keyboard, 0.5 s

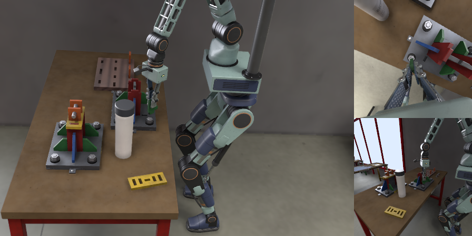R -11 968 1517, -1 100 0, -72 -1 69, 9. Base. Camera 1839, 6 56 82, 99 -10 0

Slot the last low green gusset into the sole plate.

> a19 f24 w42 e37 x9
